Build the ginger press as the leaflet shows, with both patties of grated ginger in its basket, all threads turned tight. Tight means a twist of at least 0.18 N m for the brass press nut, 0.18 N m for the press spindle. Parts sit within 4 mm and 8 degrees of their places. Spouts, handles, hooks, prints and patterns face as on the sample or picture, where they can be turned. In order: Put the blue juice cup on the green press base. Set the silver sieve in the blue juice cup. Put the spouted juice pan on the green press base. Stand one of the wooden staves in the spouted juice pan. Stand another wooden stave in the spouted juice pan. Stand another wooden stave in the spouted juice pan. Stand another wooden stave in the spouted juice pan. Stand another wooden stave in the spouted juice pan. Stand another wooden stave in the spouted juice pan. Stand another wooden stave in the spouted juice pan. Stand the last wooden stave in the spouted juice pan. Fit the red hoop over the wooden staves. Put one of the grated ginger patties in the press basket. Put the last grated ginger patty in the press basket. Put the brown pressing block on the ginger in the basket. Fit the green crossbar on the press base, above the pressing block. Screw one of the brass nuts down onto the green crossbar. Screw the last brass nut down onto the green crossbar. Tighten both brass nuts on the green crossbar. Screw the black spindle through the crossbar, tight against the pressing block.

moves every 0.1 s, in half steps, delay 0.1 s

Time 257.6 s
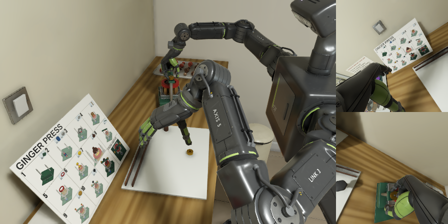C532 R504629539525596487414529542026t515520624i515578626m506544574r490540566l479539560e589580552 L501606383499600500600501491096t515512623i521394624m504394625r487393622l472396602e544592314

R513498520500502500500
R519496515i499497499
R522496507i500496499
R522498500i500495499
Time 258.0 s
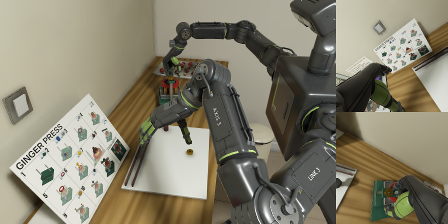C532 R508629544525596487414529543027t515520624i513579626m506544574r490540566l479539560e592581553 L501606383499600500600501491096t515512623i521394624m504394625r487393622l472396602e544592315

R522498495i501494499
R523496488
R521496480i502493500
R514496475i502493500
